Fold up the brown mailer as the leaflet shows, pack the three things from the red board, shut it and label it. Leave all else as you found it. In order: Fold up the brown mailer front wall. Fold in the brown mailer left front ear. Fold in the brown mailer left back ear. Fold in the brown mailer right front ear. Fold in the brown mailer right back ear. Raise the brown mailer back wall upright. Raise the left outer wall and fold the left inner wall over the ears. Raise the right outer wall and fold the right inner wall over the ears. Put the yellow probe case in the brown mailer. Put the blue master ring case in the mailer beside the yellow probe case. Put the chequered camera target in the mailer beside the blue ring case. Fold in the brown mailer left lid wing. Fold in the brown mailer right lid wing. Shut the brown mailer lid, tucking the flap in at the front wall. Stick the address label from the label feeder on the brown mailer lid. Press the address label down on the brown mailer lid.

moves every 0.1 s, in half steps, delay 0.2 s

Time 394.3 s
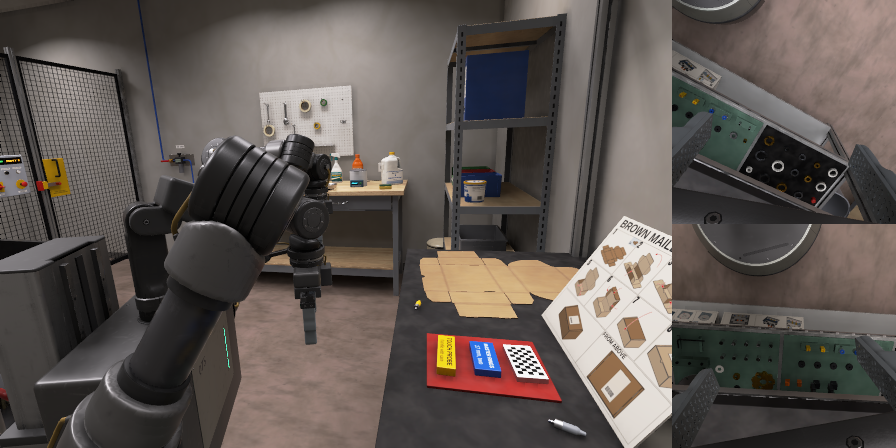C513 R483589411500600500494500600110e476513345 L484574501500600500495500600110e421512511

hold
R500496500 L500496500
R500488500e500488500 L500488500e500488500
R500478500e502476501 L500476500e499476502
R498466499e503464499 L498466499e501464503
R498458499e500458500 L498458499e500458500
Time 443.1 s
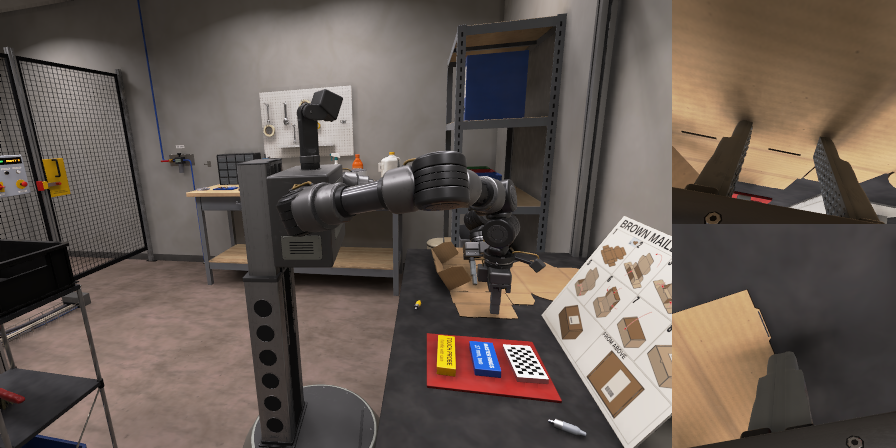C513 R595613458500600504474504404000e549523421 L609615508490581442599500483051e587558602

R504502498
hold
hold
R503510502
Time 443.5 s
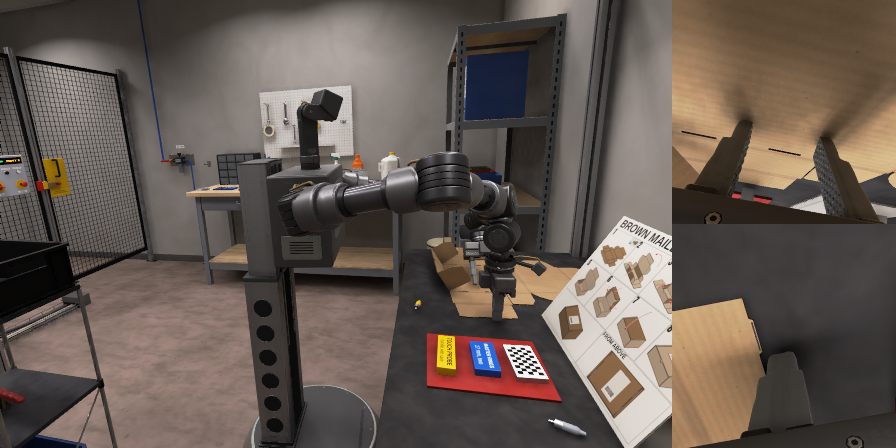C513 R595616457500600500483500402000e551524423 L609615508490581442599500483051e587558602

R504516505
R504514512
R507506519
R506498516
R504492508
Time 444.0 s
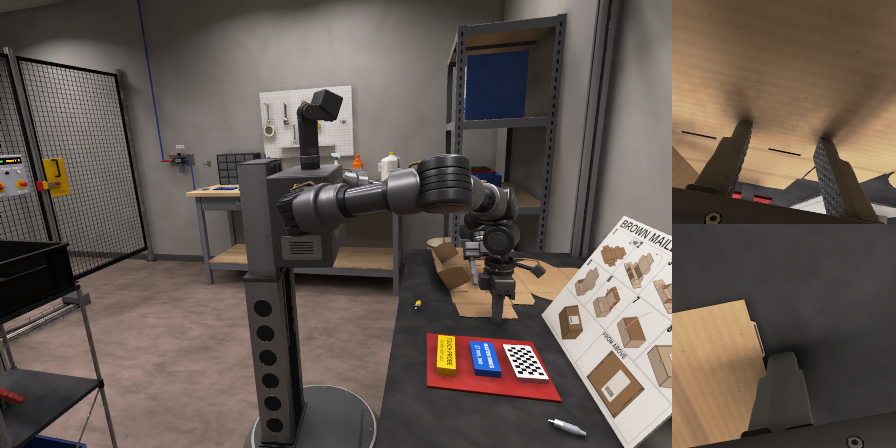C513 R596617458500600500482500402000e552525423 L609615508490581442599500483051e587558602

R505482511
R505476511
R506472513
R506470516
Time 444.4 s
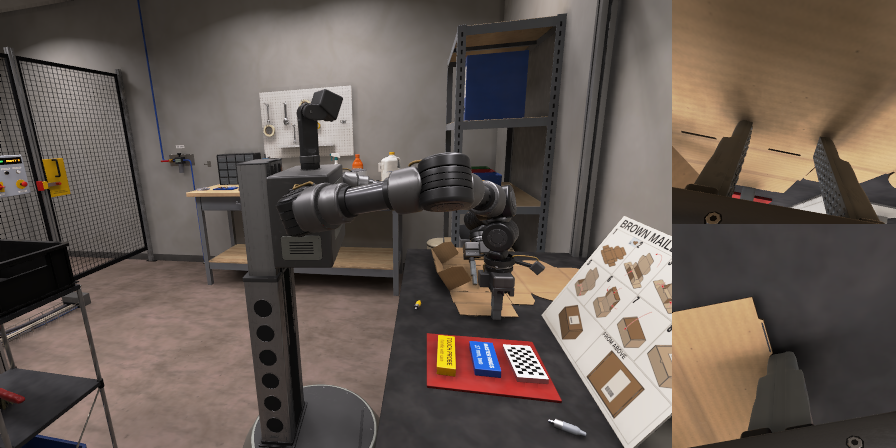C513 R596616459500600499482499402000e552523425 L609615508490581442599500483051e587557602

R506468523
R507468529 L498528499
R509470537
R509474537e503472524
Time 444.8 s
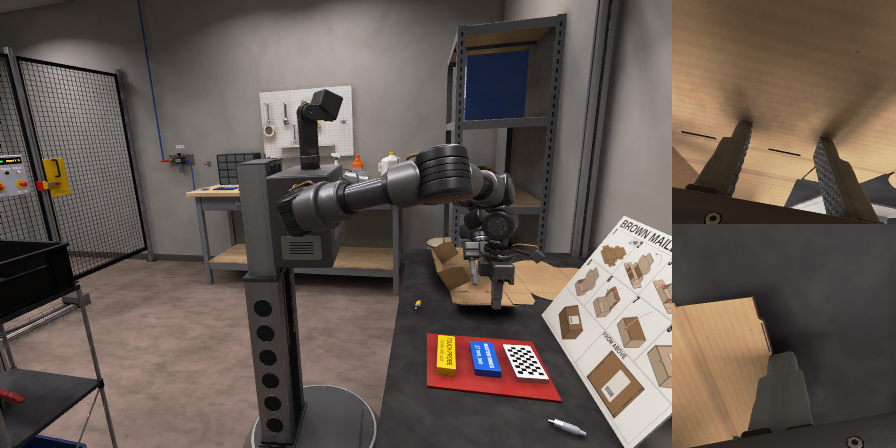C513 R596609461500600499482499402000e552519426 L609615508490581442599500483051e587557602

R504496501e492484497
R504520462503498499500e486506474
R538526468502500494500
R579518500501500488500
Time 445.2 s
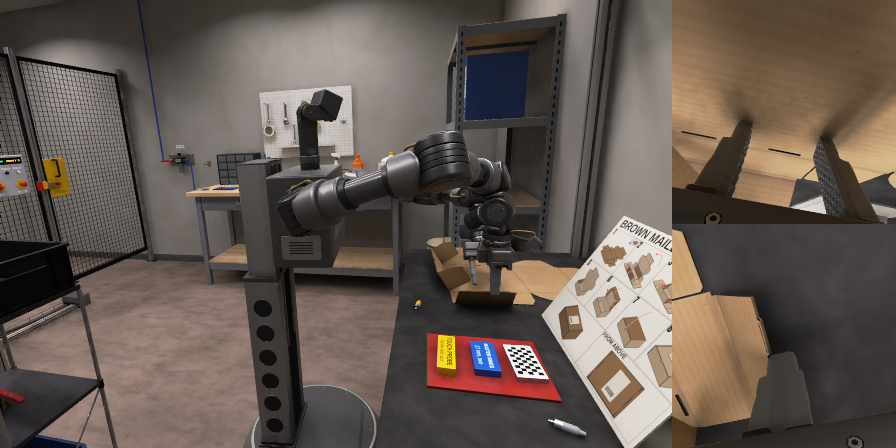C513 R597603465500600499482499402000e552515429 L609615508490581442599500483051e587558602

R599516527499500487500
R597524538497500491500
R576540548499500497500
R550552555502500504500
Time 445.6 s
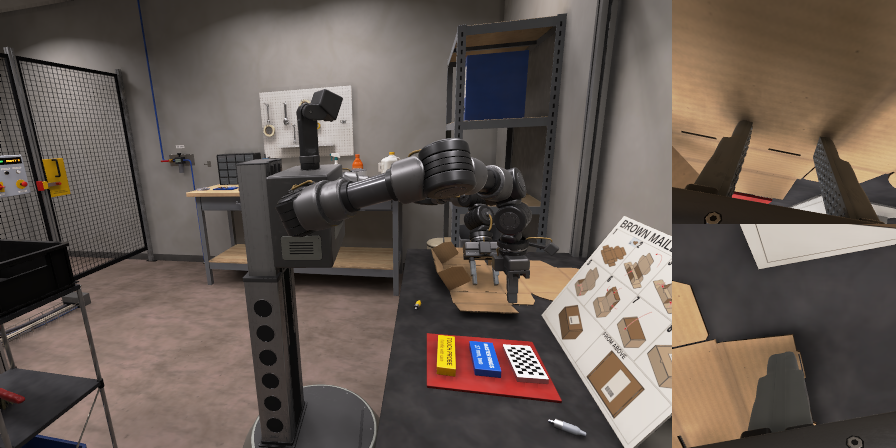C513 R610607463506600499482500402000e556519433 L609615508490581442599500483051e587558602

R527540539
R512518515499500502500
R504504501
hold
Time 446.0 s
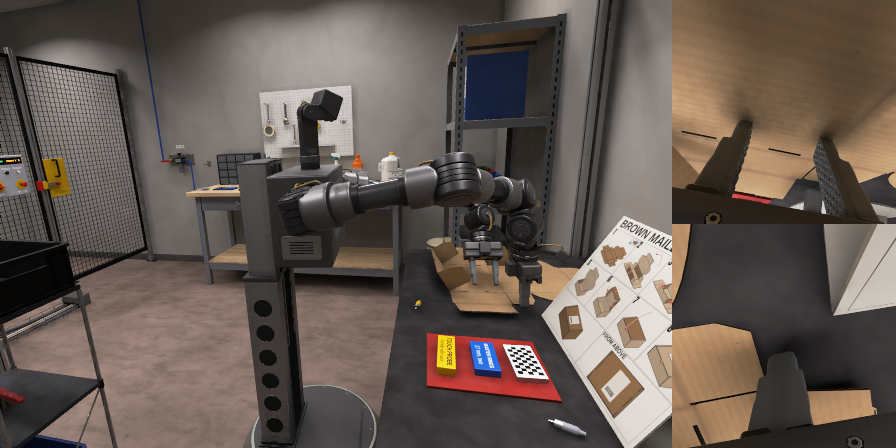C513 R621616473505600500482501402000e564526448 L609615508490581442599500483051e587558602

hold
R504510501
R505514503502498501500
R505514511
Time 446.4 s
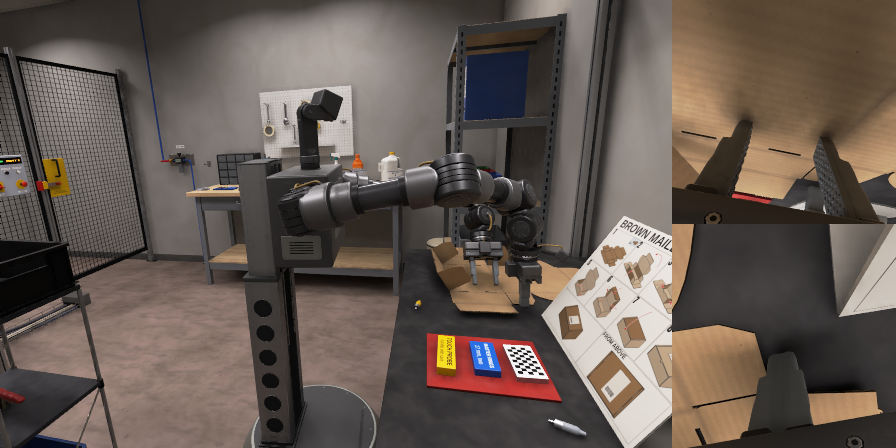C513 R621616473505600499482500402000e565527449 L609615508490581442599500483051e587558602

R506506516500500500500
R506498513
R504492508
R506482509
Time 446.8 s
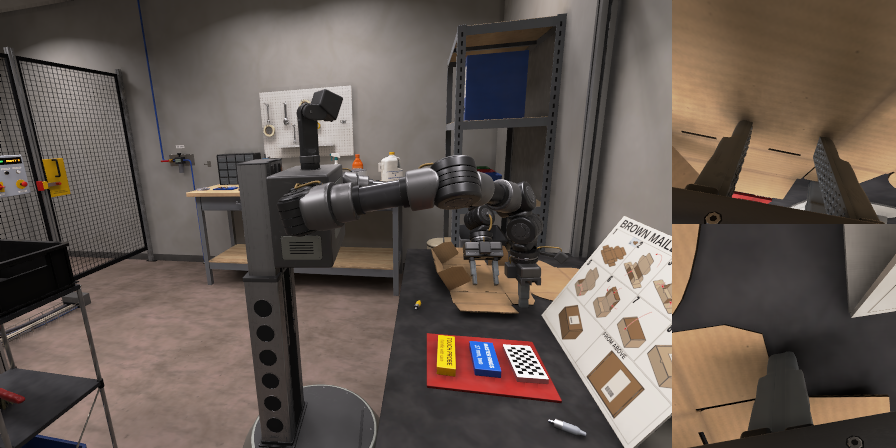C513 R621617475505600499483500401000e565528451 L609615508490581442599500483051e587558602

R505476511
R506474513
R505476511
R502488497
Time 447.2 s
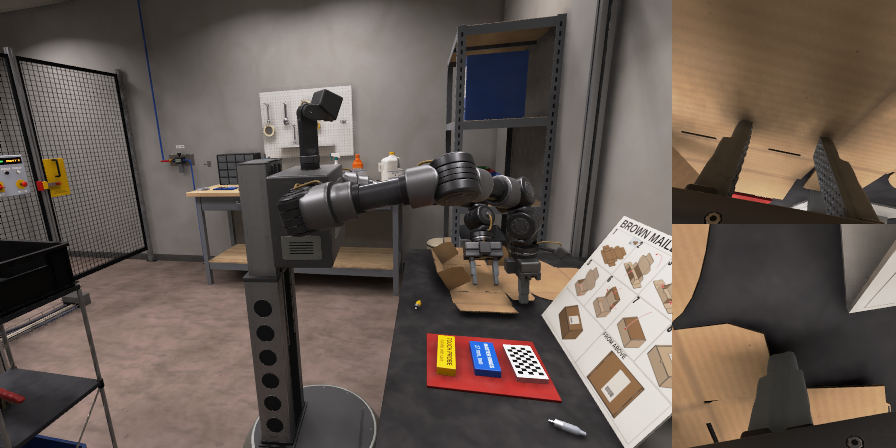C513 R621614475505600498482499402000e565526452 L609615508490581442599500483051e587557602

R501506481
R500532478
R502548489
R504538508
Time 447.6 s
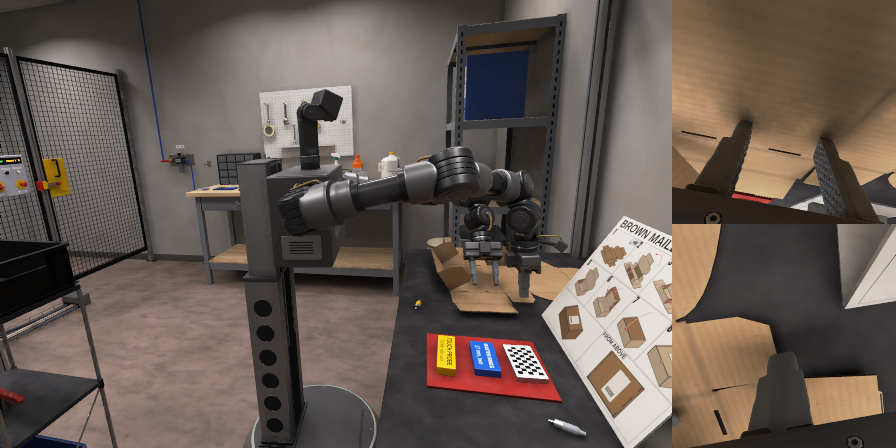C513 R621611475505600499483500401000e564524450 L609615508490581442599500483051e587558602

R508516520503500499500
R507494519512500493500
R507484519522500488500e479488445
R506478521529500486500
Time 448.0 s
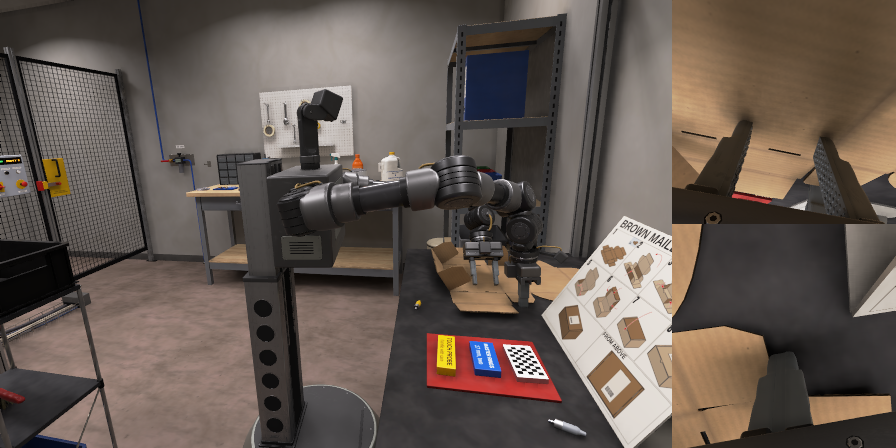C513 R621617475505600499482500402000e565528450 L609615508490581442599500483051e587558602

R506474523532500485500
R507472529532500485500
R507474533530502487500
R507478536525502491500
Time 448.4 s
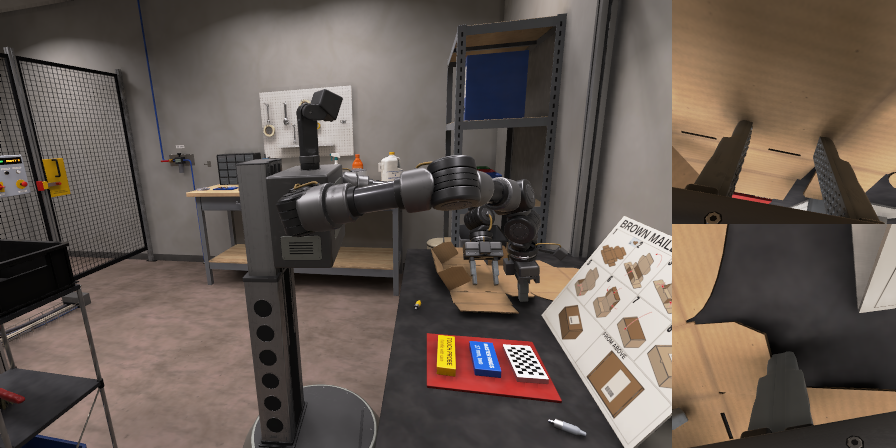C513 R622612477515598516483518403000e560526437 L609615508490581442599500483051e587557602

R510484540520500492500
R514486540517500497500
R515490546518498502500
R517494550523496505500
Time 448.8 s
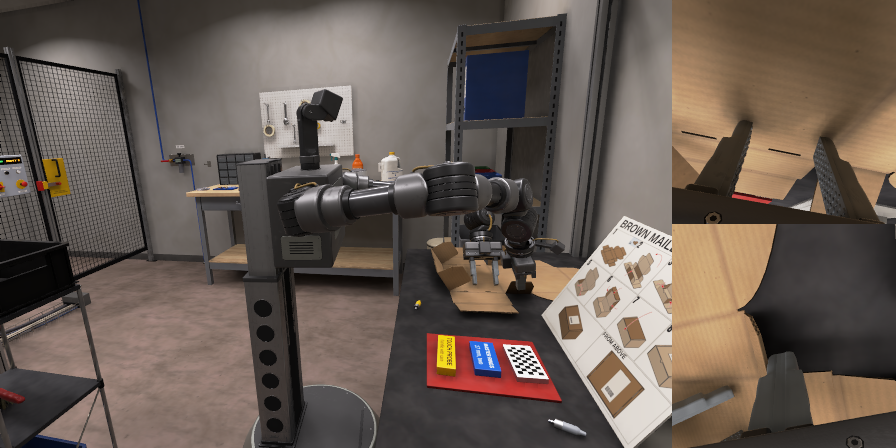C513 R623607484524592532484536408000e556528429 L609615508490581442599500483051e587558602

R519496551526494508500
R518504548529492507500
R518512545529492507500
R517522543529492507500
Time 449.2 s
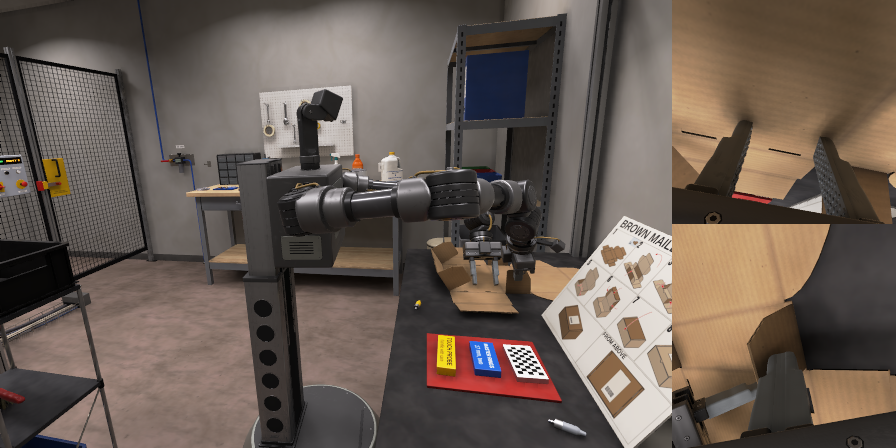C513 R626604494520586547485550415000e558532431 L609615508490581442599500483051e587558602

R520530539529490507500
R516538530526492505500
R513540523522494503500
R508528513515496503500
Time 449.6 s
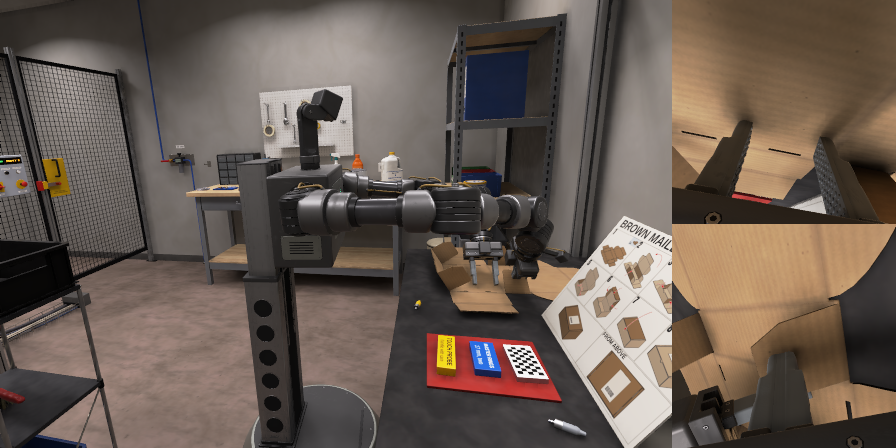C513 R629608503512575565488566426000e561542436 L609615508490581442599500483051e587558602

hold
hold
hold
hold
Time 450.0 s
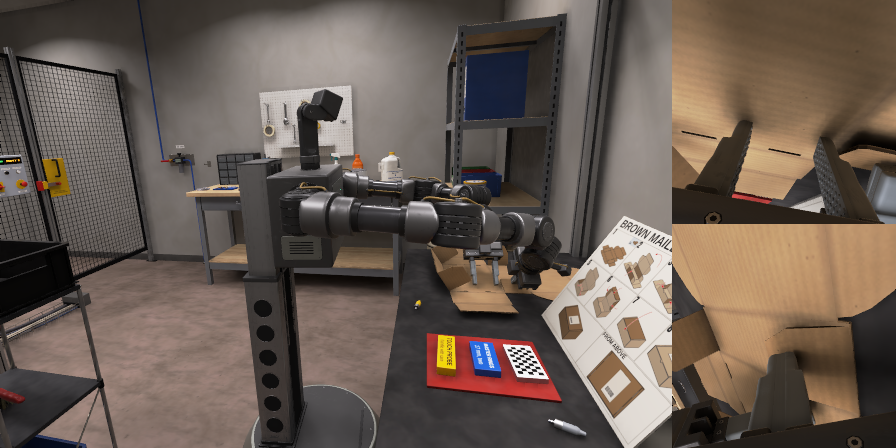C513 R630613507509568573489574433000e563549438 L609615508490581442599500483051e587558602

hold
R506504499
R506506499
hold
hold
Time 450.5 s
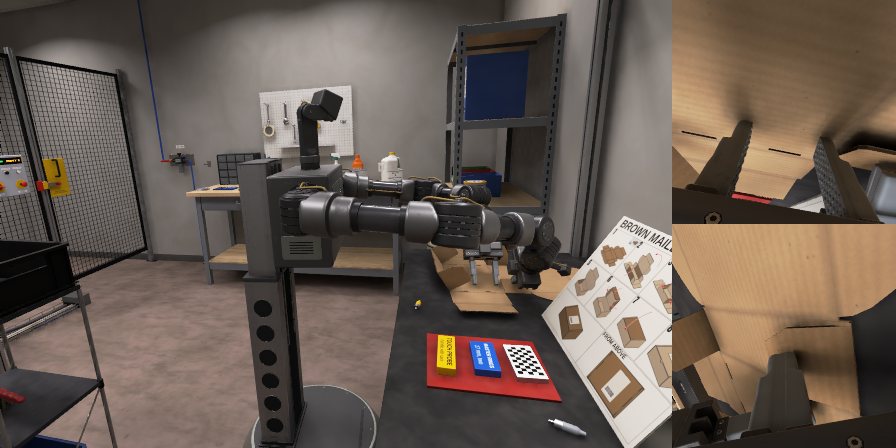C513 R630613507509568573489573433000e563549438 L609615508490581442599500483051e587558602

hold
R499486487492514504500
R495470475484526509500
R490466465483532511500
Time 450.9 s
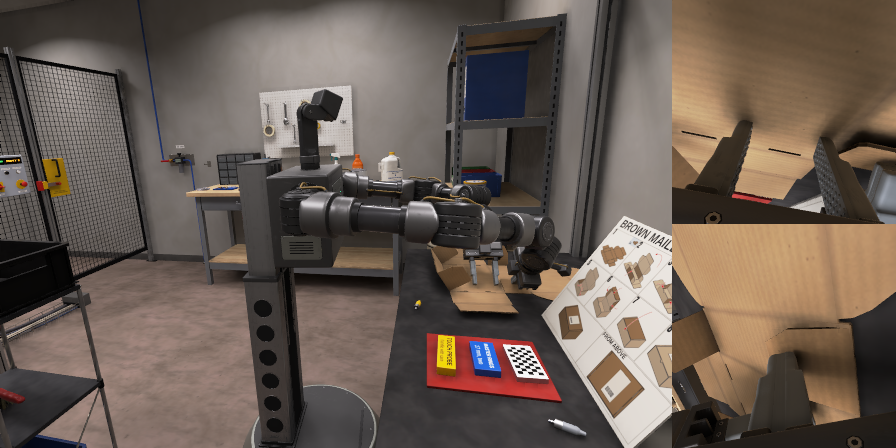C513 R630613507509568573489573433000e563549439 L609615508490581442599500483051e587558602

R489476459485532512500
R491482456485532512500
R491486456486532514500
R492496458487532516500
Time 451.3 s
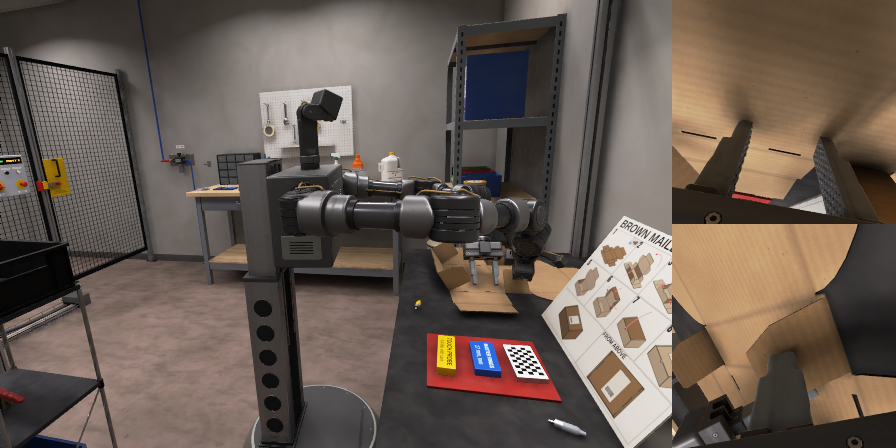C513 R628606500518576562469564430000e559543430 L609615508490581442599500483051e587558602

R494506462490532515510e492482490
R495508471492532516508
R497508476491532518517
R500508486490530519500
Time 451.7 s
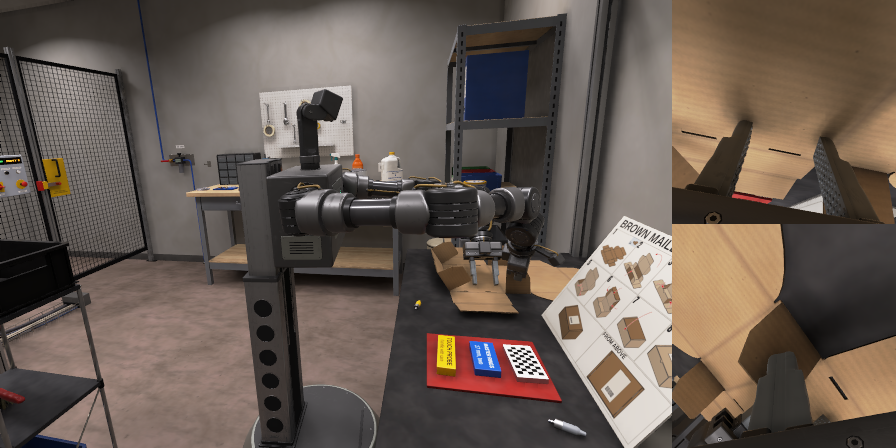C513 R625605492524584549446554435003e556538426 L609615508490581442599500483051e587557602

R503506492490530519526
R503504495490530519500
R503504495487530520520
R503504495487530520500
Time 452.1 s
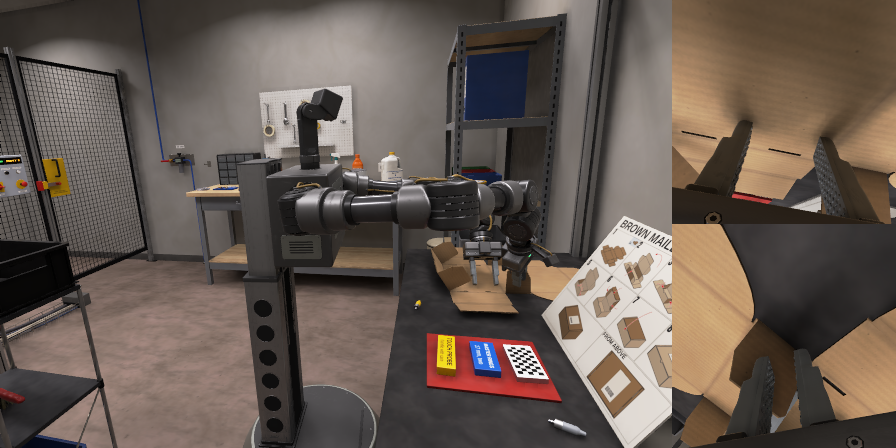C513 R624605489522590538426541446025e558535430 L609615508490581442599500483051e587557602

R502504497487530520512
R503504495490530519500
R502504497490530519513e516480552
R502504497490530519500
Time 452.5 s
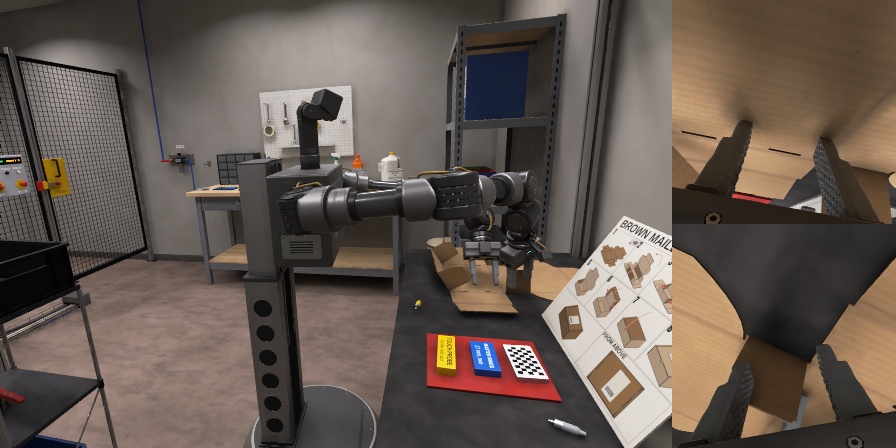C513 R624606488516595525411525462057e562532439 L609615508490581442599500483051e587557602

R502502497487530520513e515474565
R501504496487530520500
R502502494488528518512e515484575
R501504496490528519500e514490581
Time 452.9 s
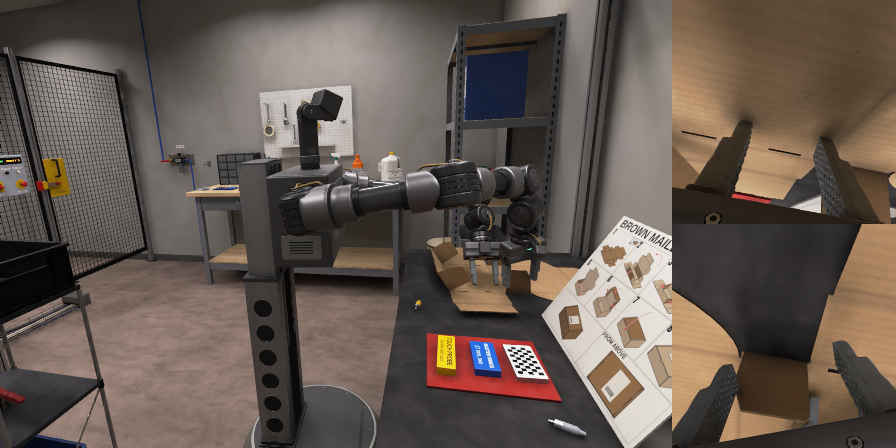C513 R624606487506599515402509482083e566528451 L609615508490581442599500483051e587557602

R501502496490530519513e511492589
R499502497487530520500
R502500497488528518500e507518598
R503500499493518510500
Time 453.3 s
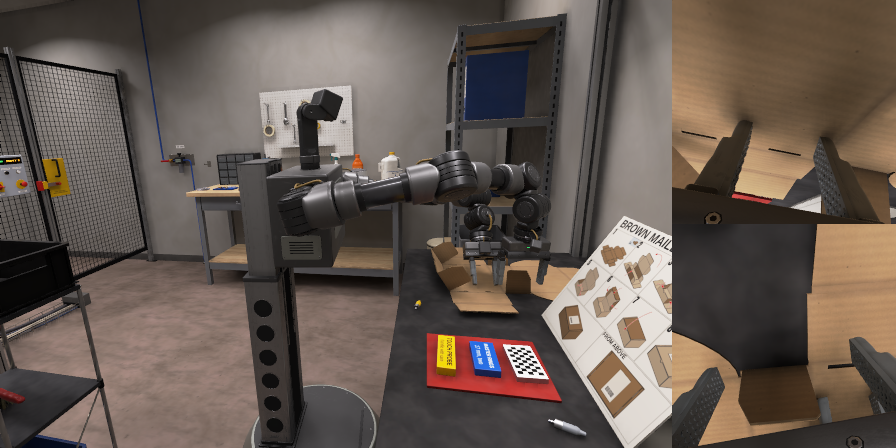C513 R623606487494600507400494504108e568526467 L609615508490581442599500483051e587558602

hold
R502504497
hold
R504504505
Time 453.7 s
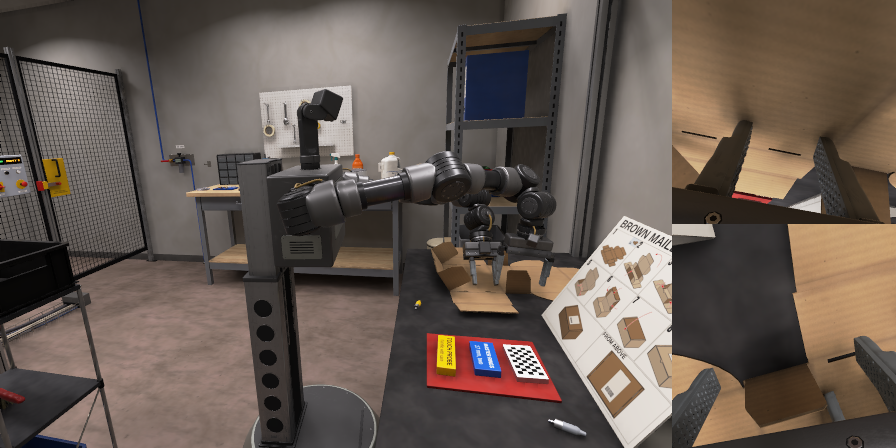C513 R623605487487599503402486518108e569528479 L609615508490581442599500483051e587558602

R506504530
R506506552499500502500e496500545
R496508543e496488517
R485506516e498482477
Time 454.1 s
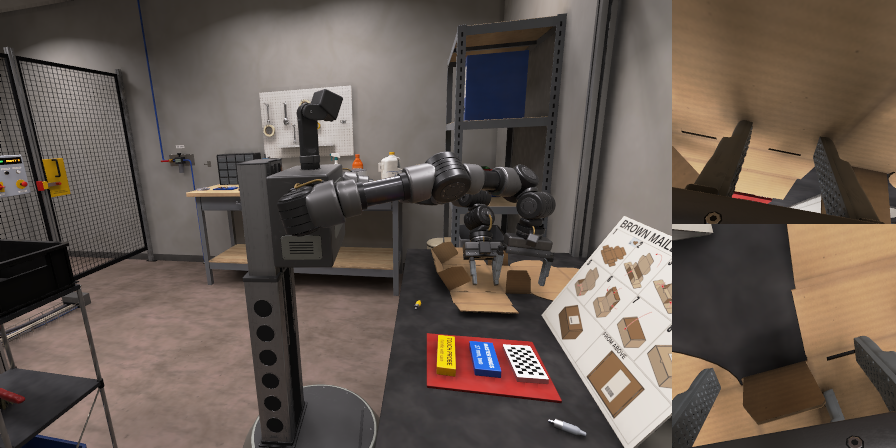C513 R623605489487599503402486517108e569528482 L609615508490581442599500483051e587558602

R484500502e499482466
R488492499e497478476
R486486503
R479482503
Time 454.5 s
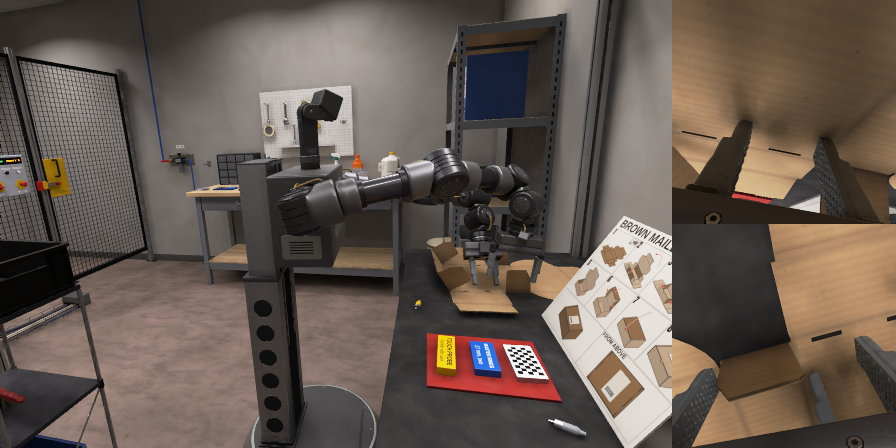C513 R621605495487599502402487518109e569525481 L609615508490581442599500483051e587558602

R470480502e490462465
R462480503e487460458
R450482507
R441486509e484468451
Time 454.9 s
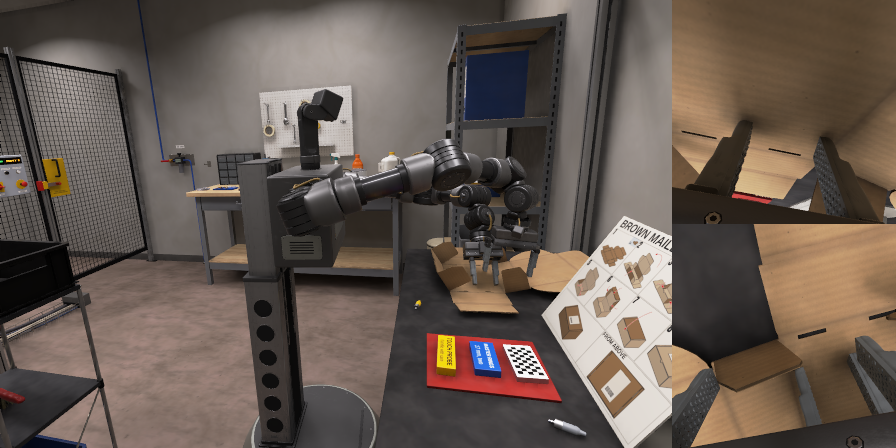C513 R618601496488599502402488518110e567519475 L609615508490581442599500483051e587558602

R435496507e483470453
R438508507501498506497e487482458
R456514505502500504500e494494470
R480518501500500500477e497504479
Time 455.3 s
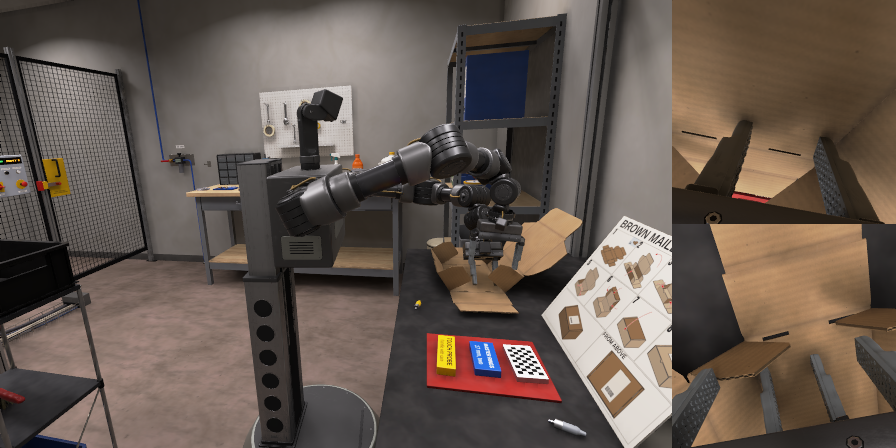C513 R607596498489599502402489517109e563511464 L609615508490581442599500483051e587558602

R501520498498500492500e499506483
R512520496497500486500 L498526499
R509518497499500490500 L498510499
L496488502506502499496
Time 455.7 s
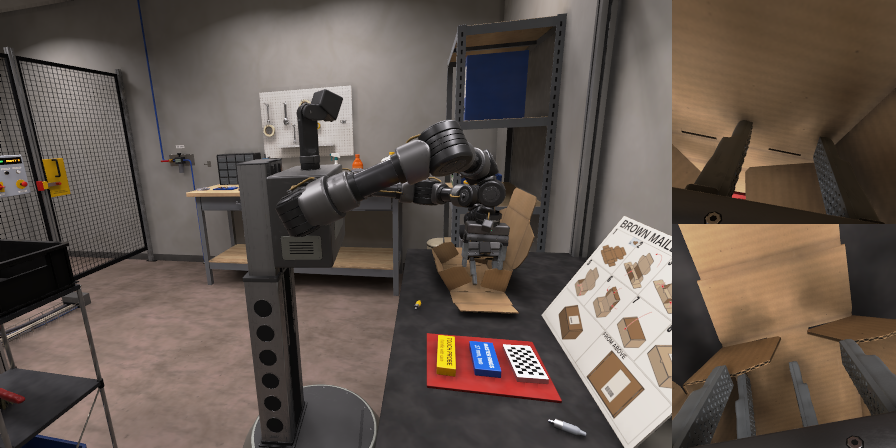C513 R602597499494600501402494517085e562509458 L609615508490581442599500483051e587558602

L491454521509508494500
R496518499500500500485 L487422542511516488490
R499522502498500496500 L482414556512520486500e503422535
R501526503498500489472 L484420561512522486494e498410539
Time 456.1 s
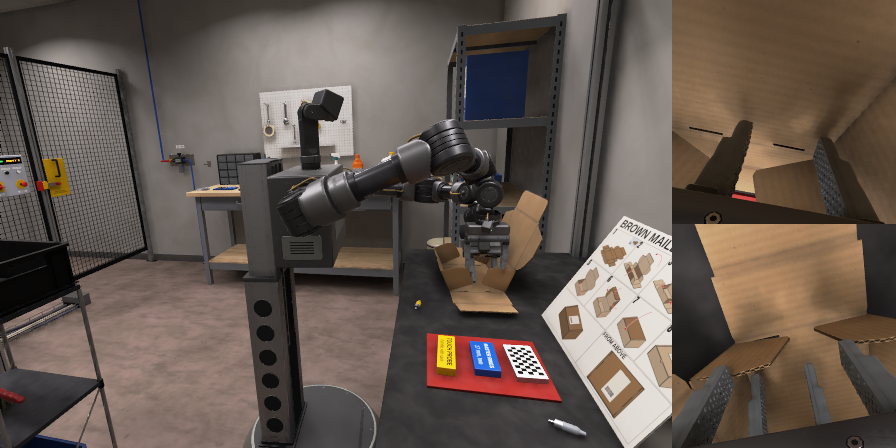C513 R604598498499600501402499517085e561509457 L608611510490583445598499481046e588554602

R501528506497500486500 L492442569510526485500e494422549
R500526507497500486489 L501466578508530484495e491444554
R501526510498498489500 L506486581506532484500e488458557
R499526512499498490500 L510496583504534486494e486462560
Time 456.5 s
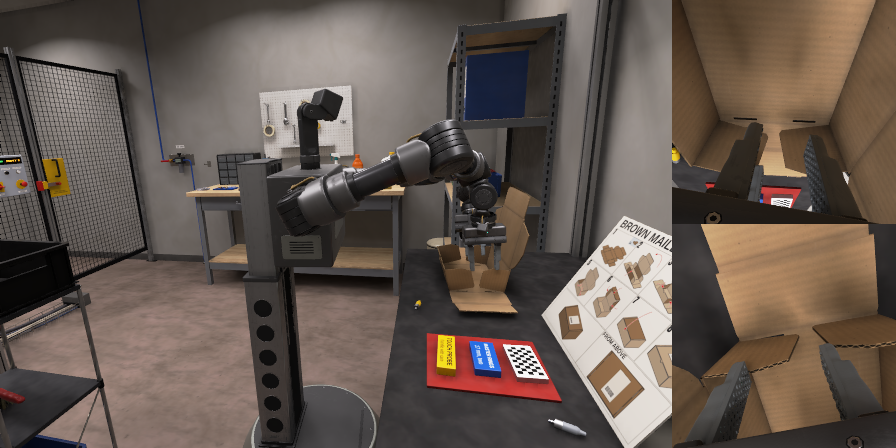C513 R604599499508600499402508518056e561509456 L605595522492588453593490465035e588537611

R498528511499500494500 L510500583503534488500
R496528507499500497500 L511502582503534485494
L509502580503532485500
L509502580504532486495
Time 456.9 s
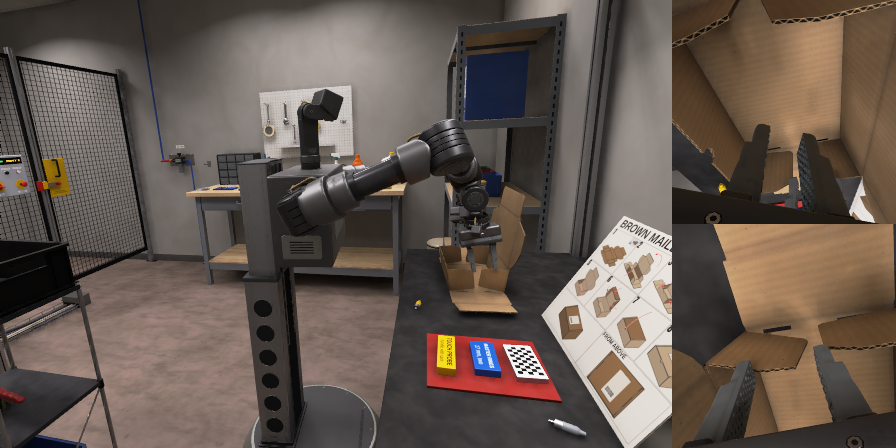C513 R605600501518598497403518517048e561509456 L607593540491590458580481444024e585530624

L509500580504532486500
L510500579503532485496
L510502579503534485500
L512504580503534485500e476486547
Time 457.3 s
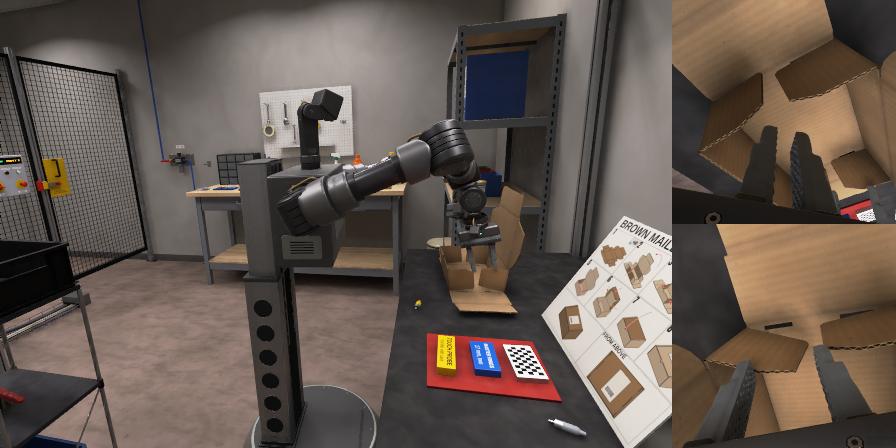C513 R605600502520598497404520517047e561509456 L609593558492592461562474426013e581528636

L513506578503532485500e477488542
L514510574504532486492e480490534
L517518569503534488500
L518524563502534487500
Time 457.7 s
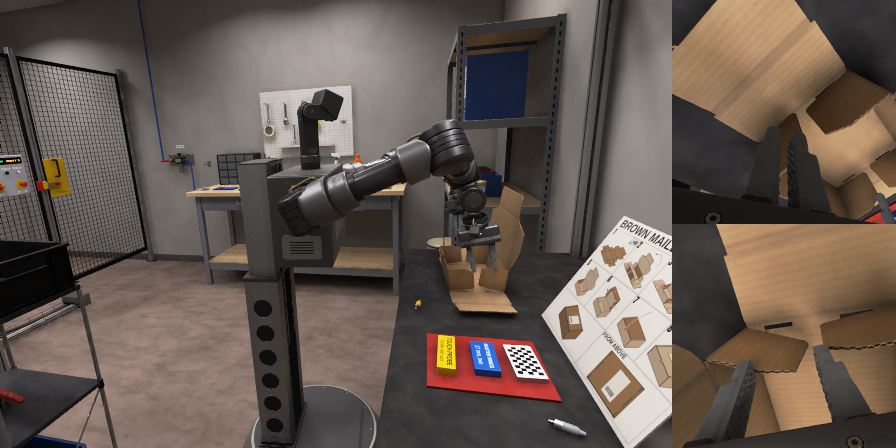C513 R605600502520598497404520517047e561509456 L611594574493593464539469413008e577525647

L522532558502534487500
L524538554502534487500
L525542550502534487500
L523548544502532489500
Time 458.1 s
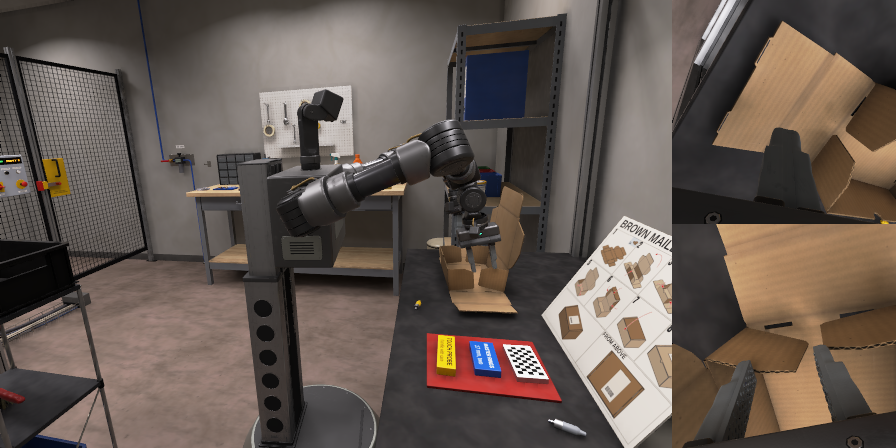C513 R605600502520598497404520517047e561509456 L615598588494594467513468406000e574526652

L520564528501526491500
L514576507500518493500
L507554497501510496500
L502520497
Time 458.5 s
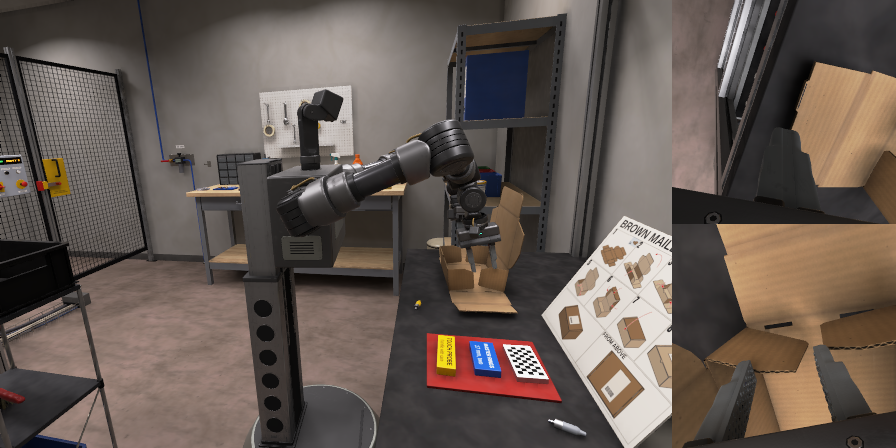C513 R605600502520598497404520517047e561509456 L619609597494595469488468406000e574530654

hold
hold
hold
hold
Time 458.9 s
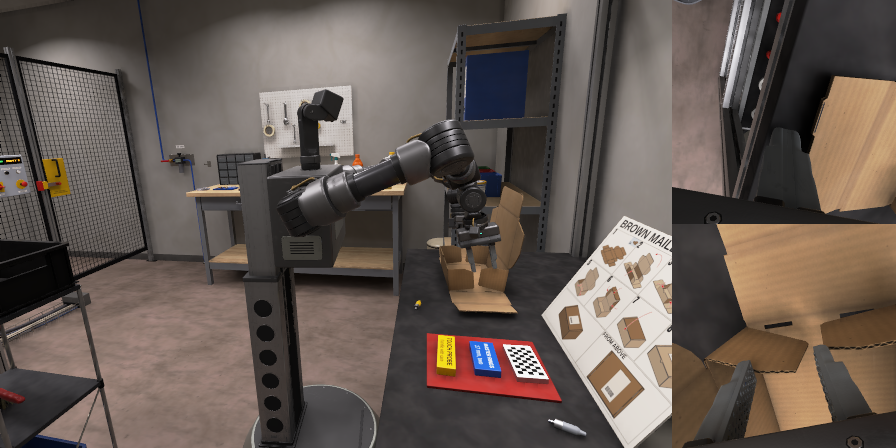C513 R605600502520598497404520517047e561509456 L620616597495595469484468407000e575534653

hold
L499498497
hold
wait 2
L500504486
